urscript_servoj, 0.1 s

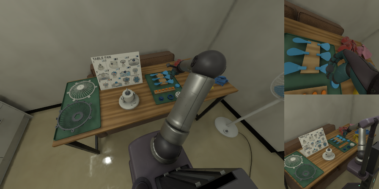R joints 48 40 14 86 7 20 -15, 577 -337 106, 5 10 -99, 87 -48 -1, 21, tips 15 28 124, 23 64 126, 6 64 125, -10 41 57, -21 41 52. Torso joints 627. Base. Camera 13 129 706, 59 -18 -79, -30 -95 0
servoj([0.8336, 0.7002, 0.2451, 1.4973, 0.1207, 0.3415, -0.2543])
rq_move(199)
set_thumb([0.015, 0.028, 0.124])
set_index([0.023, 0.064, 0.126])
set_middle([0.006, 0.064, 0.125])
set_ring([-0.010, 0.041, 0.057])
set_little([-0.021, 0.041, 0.052])
set_torso([0.627])
set_base([0.000, 0.000, 0.0000])

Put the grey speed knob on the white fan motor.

servoj([0.4730, 0.5353, -0.0964, 1.7384, -0.0190, 0.2228, 0.2696])
rq_move(238)
set_thumb([0.016, 0.039, 0.121])
set_index([0.023, 0.058, 0.124])
set_middle([0.006, 0.058, 0.123])
set_ring([-0.010, 0.041, 0.056])
set_base([0.000, 0.000, -0.0002])
